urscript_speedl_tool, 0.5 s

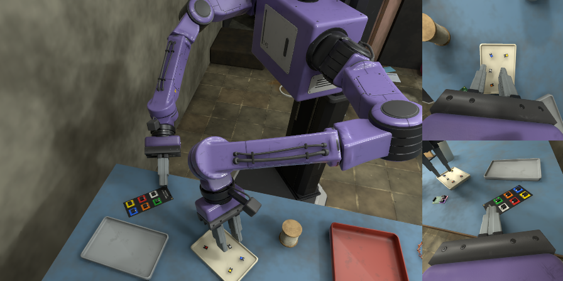R -124 655 521, 6 48 -88, -100 0 -7, 0. L 43 629 341, 19 94 -28, -82 -1 -58, 30. Camera 675, 0 69 72, 100 -1 0

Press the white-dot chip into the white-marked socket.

speedl(in_tool([0.000, 0.000, 0.000, 0.00, 0.00, 0.00]), a=5) # right
rq_move(255) # right
speedl(in_tool([0.000, 0.000, 0.007, 0.00, 0.00, 0.00]), a=5) # left
rq_move(174) # left
